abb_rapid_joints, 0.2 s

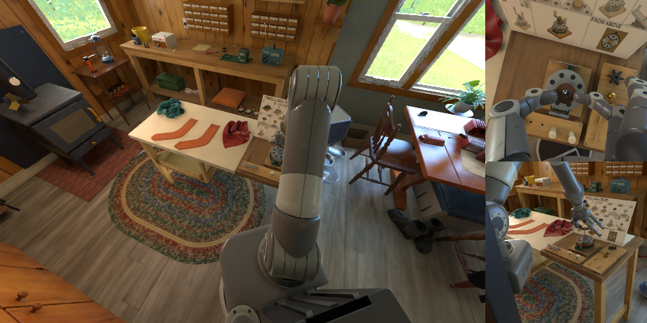R joints 22 40 -5 105 12 13 74, 640 -284 134, 36 -17 -92, -44 -90 0, 27, tips 0 -27 158, 30 110 168, 0 23 161, -30 110 168. Torso joints 866. Base. Camera 12 137 895, 59 -16 -79, -26 -97 0
MoveAbsJ [22.2,40.3,-4.9,105.2,11.6,13.2,73.8], vmax, fine, tool0;
g_MoveTo 26.9;
Set_thumb [0.0,-27.1,158.2];
Set_index [30.3,109.5,168.1];
Set_middle [0.0,23.0,160.7];
Set_ring [-30.3,109.7,168.2];
Set_torso [865.6];
Set_base [0.0,0.0,0.0];

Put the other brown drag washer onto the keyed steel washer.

MoveAbsJ [22.3,40.6,-4.8,105.1,11.4,13.4,73.5], vmax, fine, tool0;
g_MoveTo 12.2;
Set_thumb [0.0,-24.3,157.2];
Set_index [30.3,109.9,167.8];
Set_middle [0.0,18.9,159.4];
Set_ring [-30.3,110.0,167.9];
Set_base [0.1,0.0,0.0];
